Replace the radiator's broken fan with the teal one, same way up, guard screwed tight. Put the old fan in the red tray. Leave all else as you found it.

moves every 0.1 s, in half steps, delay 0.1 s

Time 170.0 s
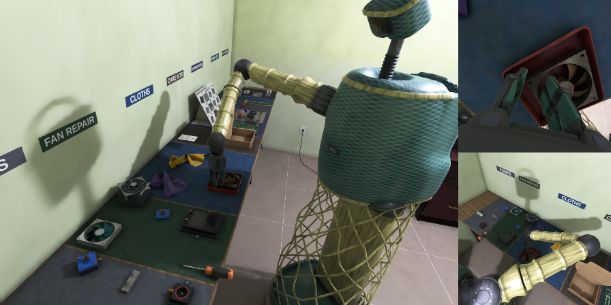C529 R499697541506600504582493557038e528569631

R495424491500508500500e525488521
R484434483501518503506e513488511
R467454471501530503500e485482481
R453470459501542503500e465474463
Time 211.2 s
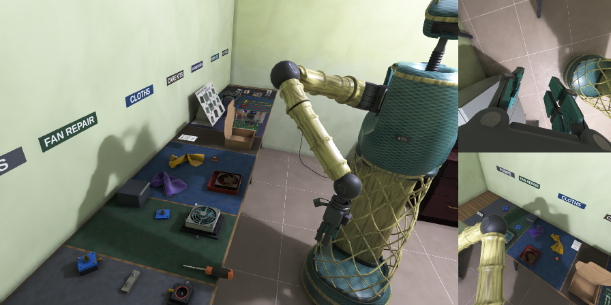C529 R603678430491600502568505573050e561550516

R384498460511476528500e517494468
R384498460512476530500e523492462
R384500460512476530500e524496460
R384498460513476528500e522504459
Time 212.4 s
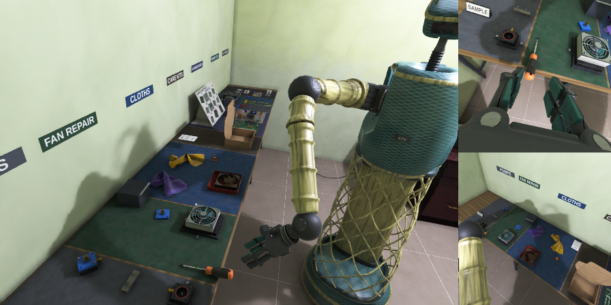C529 R530679405433572515523502597050e575558490

R478568494516496559500e570594414
R492578498514498562500e579620414
R498578499512498562500e580642426
R502574501511498556500e575650445
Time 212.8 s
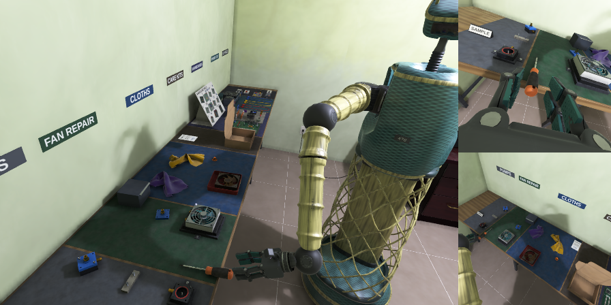C529 R525693403409538519520499598050e589578473

R502564501508500548500
R503544499506500534500
R504526500505498522500
R504510502
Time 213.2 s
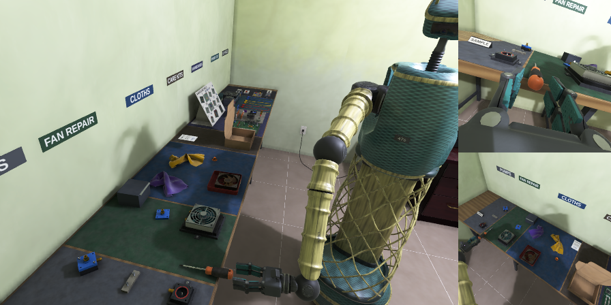C529 R524705403402508520520500598050e602606466

hold
hold
hold
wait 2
R499500502
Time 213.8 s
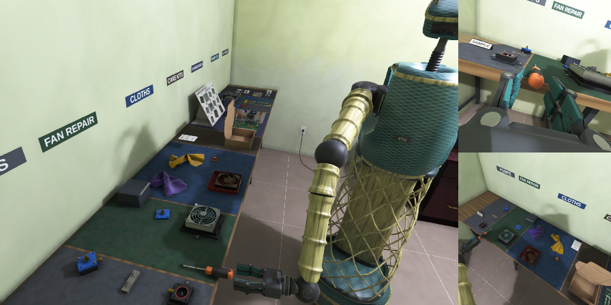C529 R525706403402506519519500598050e604610465

hold
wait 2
R497498501
R489500504
R480500506
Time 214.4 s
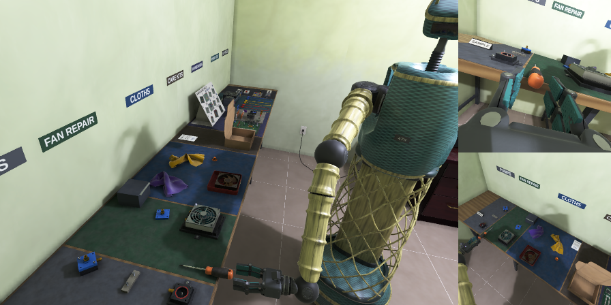C529 R525706403402506519519500598050e604610465

R471502508
R464502509
R462502510500502500500
R467500508
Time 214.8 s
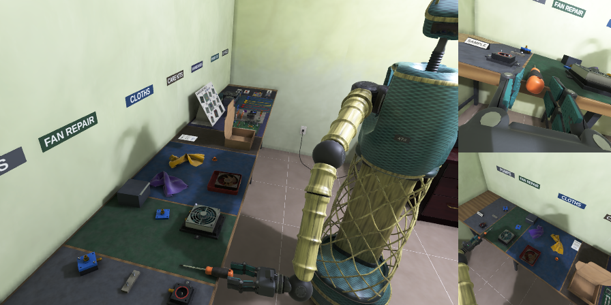C529 R519706405402506520520500598050e603611467

R474502508e487512514
R481502507e490508511
R488500506e493506505
Re497500501
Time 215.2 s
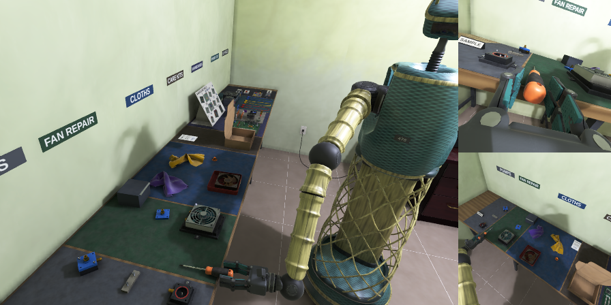C529 R512707406402506521521500598050e601614469

R500500500
hold
R500500500500500500497
hold
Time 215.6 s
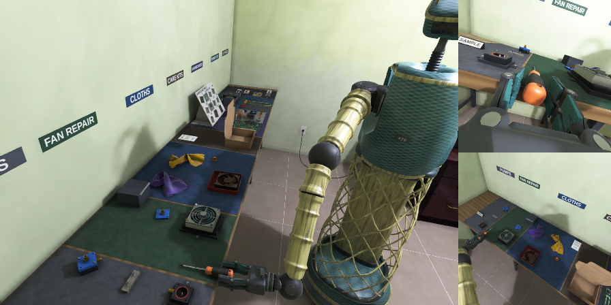C529 R512707406402506520520500598050e600615470

R500498500500500500460
R503498499500500500460
R502498501500500500465
hold
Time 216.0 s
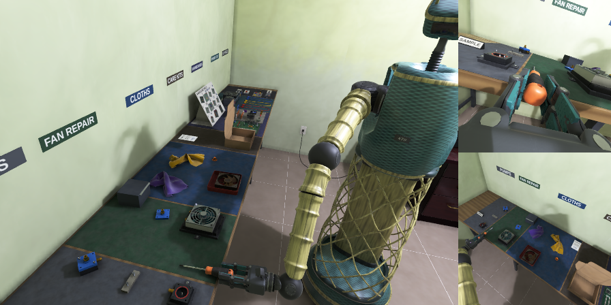C529 R512707406402506520520500598031e600614470

R500500500
hold
hold
R503486499
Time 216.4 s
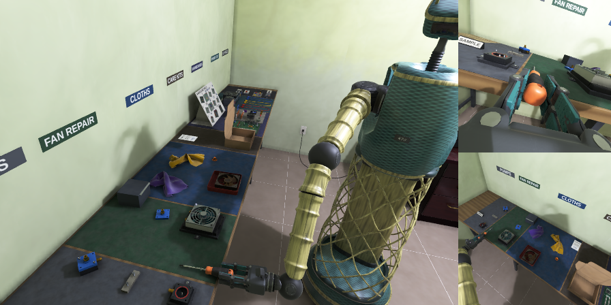C529 R512707407402506520520500598031e600615470

R504468500
R504438500502500492500
R505416504503500479500e456366508
R500398509504500469500e438344528
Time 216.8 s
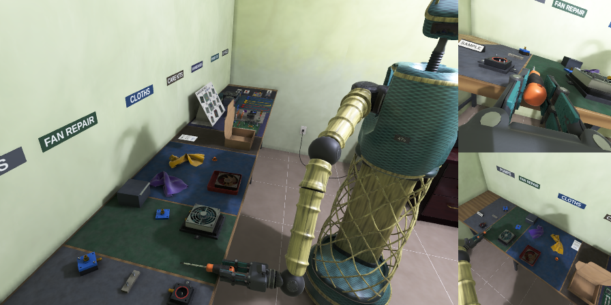C529 R513701406402508520520499598031e598605468

R496392513505498462500
R490388515507496457500e436342563
R487384518508494455500e437350580
R484392528509492453500e440366591
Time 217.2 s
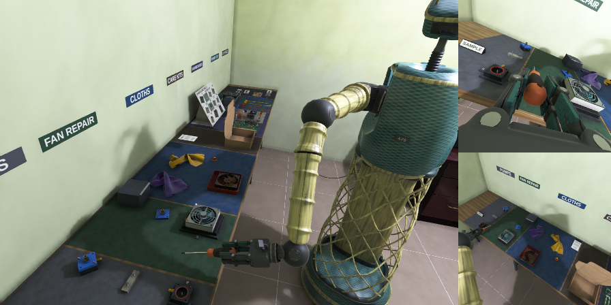C529 R512679409407532519516490598031e585571477

R485402540509490449500e443380604
R485418553511486445500e439400622
R485430564512482443500e437422634
R480440573509478444500e436446642
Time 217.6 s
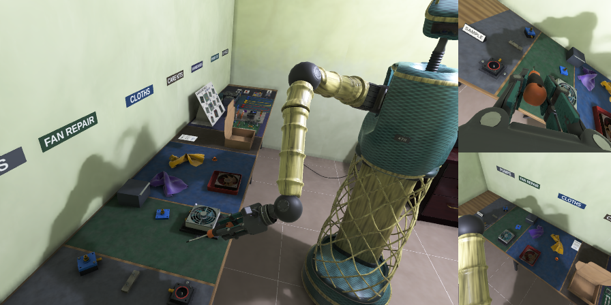C529 R509658417423562516502479598031e573545499

R479448576507476444500e438468646
R473456578505474443500e443492641
R469464578503472444500e447514637
R464470578500472445500e453532624
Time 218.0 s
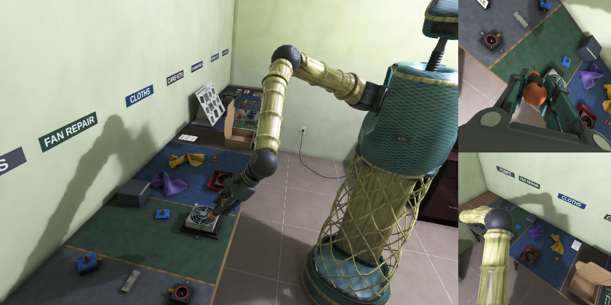C529 R505647432452587509476477594031e560537529

R463480580497470445500e461544608
R464494574495472451500e467552586
R470508563493476459500e473556560
R481522540497484474500
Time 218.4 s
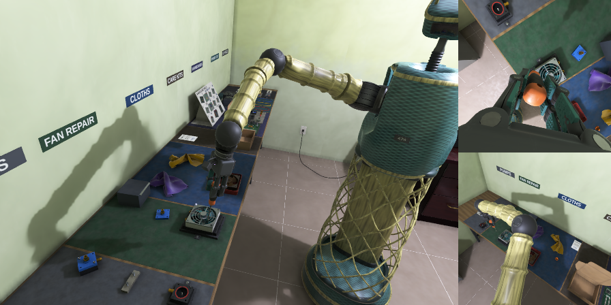C529 R497643448488599502450492587031e551545551

R492532516
R502522501
R505506498
hold
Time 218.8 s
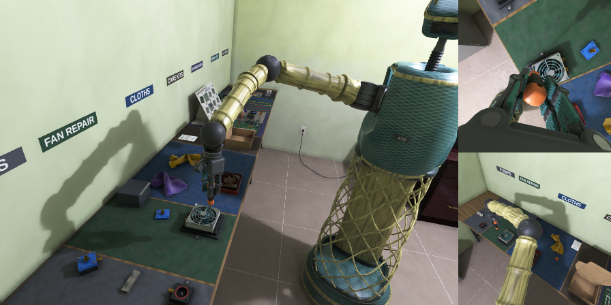C529 R494648454500600500444500583031e549552555

hold
R503502504498500499500
R505502504
hold
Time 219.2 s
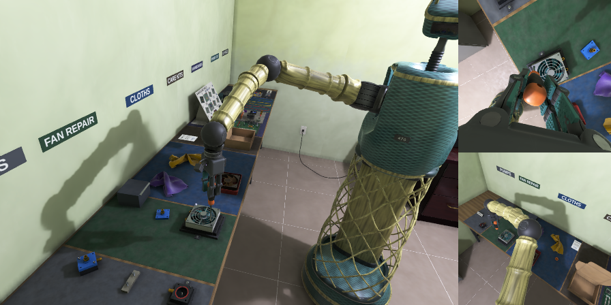C529 R495648454500600500444500583031e549552555

R504496502
hold
hold
hold
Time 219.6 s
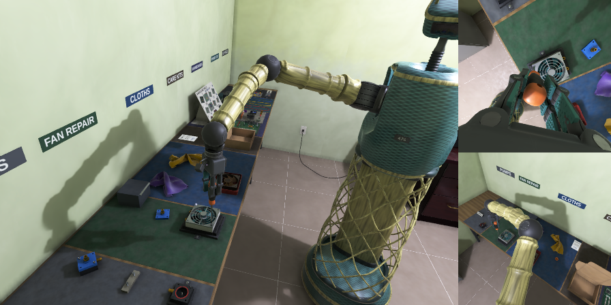C529 R496648455500600499444500583031e549552556

R501500498501500498500
R503504499503500499500
R503506499
R503506499
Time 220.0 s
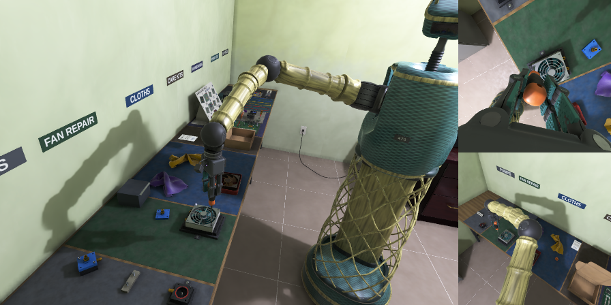C529 R495649454500600500444500583031e549552555

R503504499
R502504501
R503506499
R503506499
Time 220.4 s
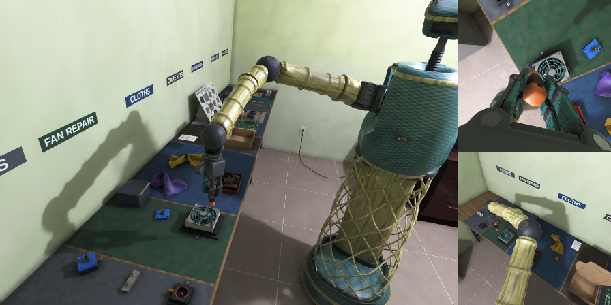C529 R495650455500600500444500583031e549552555

R503504499
R503504499
R503498499
hold
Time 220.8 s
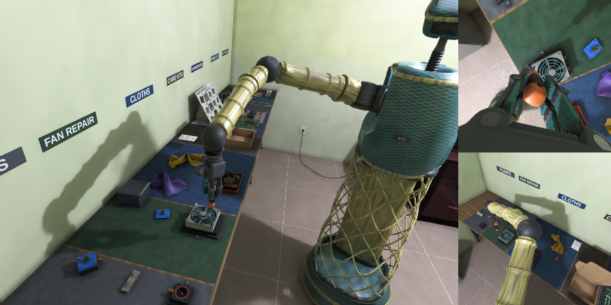C529 R495651455500600501444499583031e549553554

hold
hold
hold
hold
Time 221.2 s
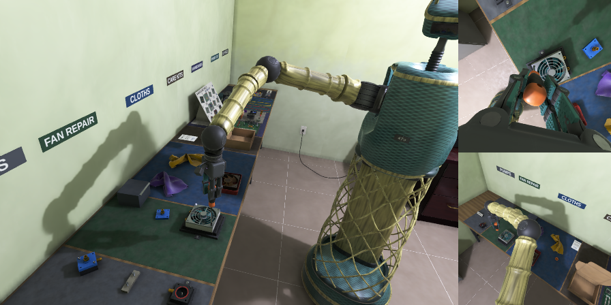C529 R495651455500600501444499583031e549553554

R501502498
R500506500498506499500
R502506501498542499500
R504506502497582501500
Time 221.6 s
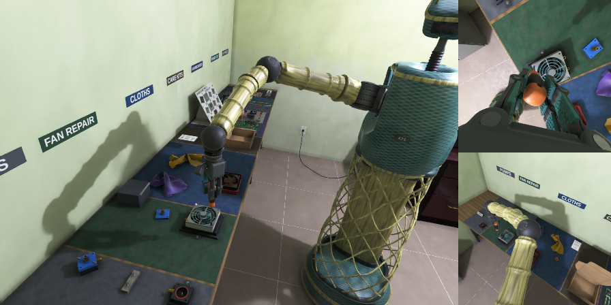C529 R495651455500600501445499584031e549553554

R504504500500600500500e504486495
R504504500500604500500
R502504501498606499500
R504504502498606499500e505484494
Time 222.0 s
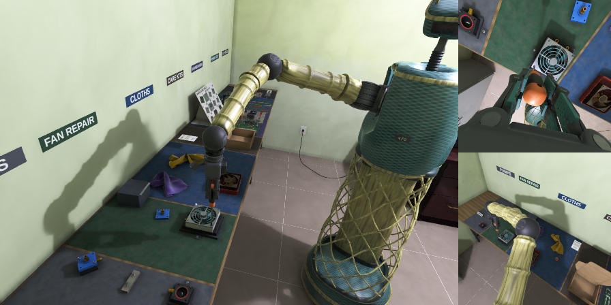C529 R496652455500600501509499600031e550549553

R504504502498606499500
R504504500501606498500
R504504500501594498500e508482484
R504504500501554498500
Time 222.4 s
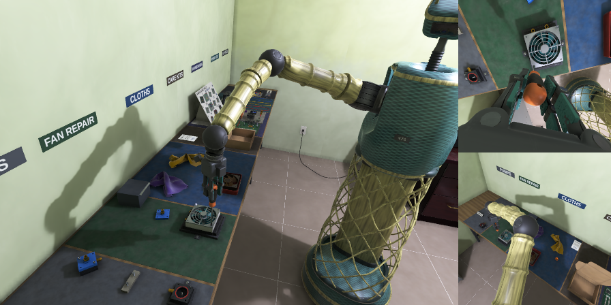C529 R496652455500600500577500564031e552544550

hold
R502504501501502498500
hold
hold
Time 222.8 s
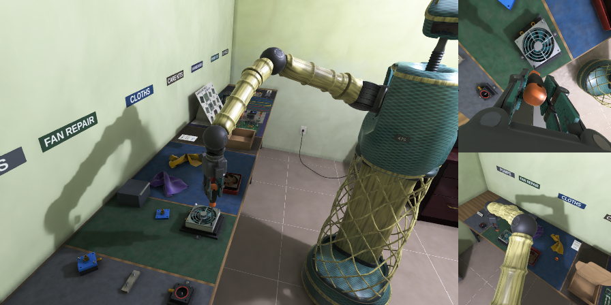C529 R496652455500600500590500544031e552543549

R502504501501546498500
R503504499501590498500e509484482
R503504499501608498500
R503504499501610498500
